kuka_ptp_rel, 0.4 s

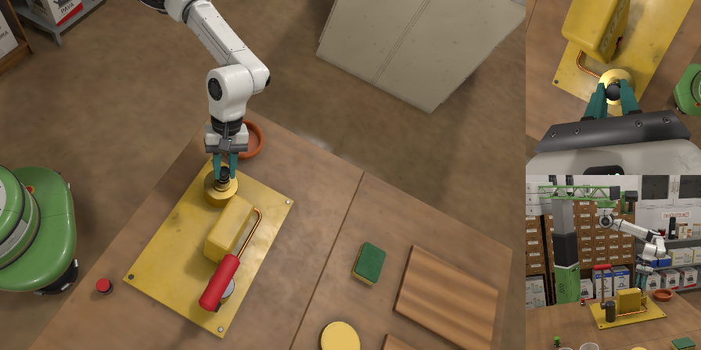R joints -19 73 92 89 -85 -67 -149, 745 -332 121, -7 -42 -91, -99 16 0, 26. Torso joints 554. Camera 571 -714 897, 30 40 -87, 94 -30 18

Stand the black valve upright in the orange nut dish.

PTP_REL {A1 -8.55, A2 1.07, A3 -0.52, A4 0.13, A5 -0.99, A6 -0.50, A7 0.17}
GRIP(0.3)
SET_torso({t1 0.9})
